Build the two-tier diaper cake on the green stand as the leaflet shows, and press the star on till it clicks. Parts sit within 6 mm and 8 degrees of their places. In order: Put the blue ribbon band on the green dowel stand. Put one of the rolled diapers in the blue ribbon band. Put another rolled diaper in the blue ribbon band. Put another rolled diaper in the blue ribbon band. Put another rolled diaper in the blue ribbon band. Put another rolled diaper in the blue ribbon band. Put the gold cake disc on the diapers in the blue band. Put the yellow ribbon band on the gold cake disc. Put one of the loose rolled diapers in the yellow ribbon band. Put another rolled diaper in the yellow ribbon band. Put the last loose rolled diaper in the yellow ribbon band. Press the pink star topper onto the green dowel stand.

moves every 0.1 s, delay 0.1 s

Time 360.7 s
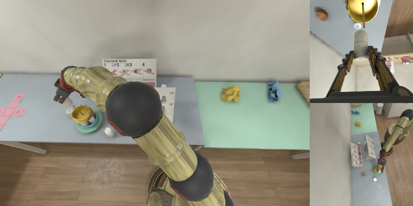C559 R373644347432573512482500402043e496550277

R506523497
R503528499
R501532499
R501533498
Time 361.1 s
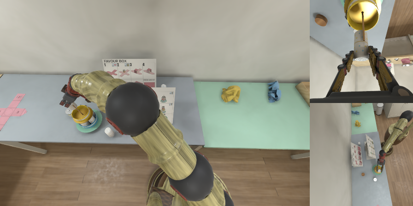C559 R375655347433573512482500402043e495552279

R501530498
R502526498
R501520498
R501515498
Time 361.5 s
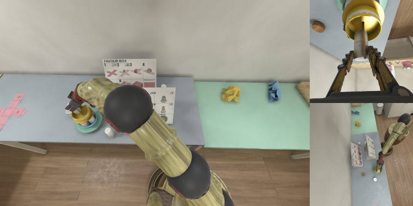C559 R375668347433573512482500402043e491558282

R501511498
R502506498
hold
hold
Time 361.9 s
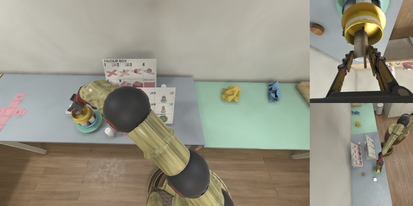C559 R375672347433573512482500402043e490560283

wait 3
R501499499
hold
hold
R501500499500500500514
R501500498500500500509
hold
hold
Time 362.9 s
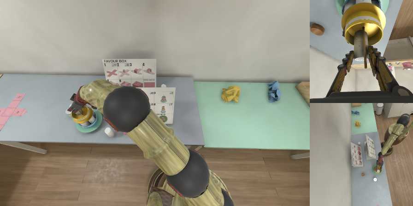C559 R375672347433573512482500402043e489561283

R501498499
hold
hold
hold
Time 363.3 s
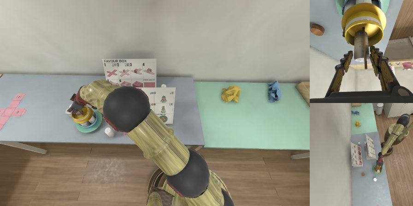C559 R375672347433573512482500402052e490561283

hold
R509490496
R519480494
R530466493
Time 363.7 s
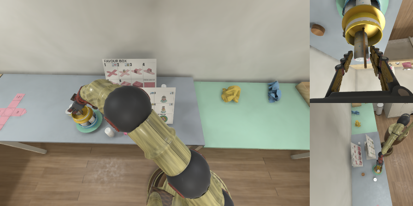C559 R377671346433573512482500402052e491559282

R537461493
R541462497
R544468504500501499509
R546477516
